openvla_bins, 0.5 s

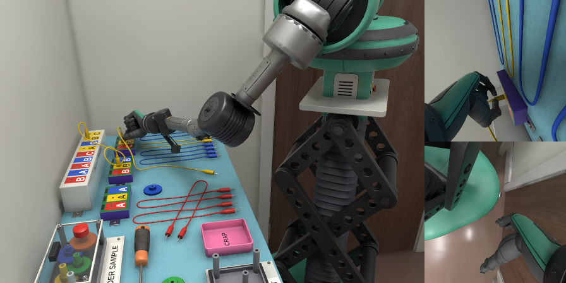R 481 298 1393, 66 75 8, -62 48 63, 96, tips 15 -12 123, 21 106 124, 4 106 125, -13 107 122, -28 104 102. L -300 -17 1179, -89 40 24, -2 47 -88, 1, tips 16 -34 106, 19 -56 109, 6 -45 63, -10 -43 56, -22 -42 51. Base. Camera 1319, -3 -91 -42

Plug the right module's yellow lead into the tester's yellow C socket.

128 128 128 128 128 128 255 128 128 128 128 128 128 128 128 128 128 128 128 128 128 128 180 96 86 111 171 73 20 129 131 129 127 123 127 128 130 135 128 129 133 128 129 131 128 128 128
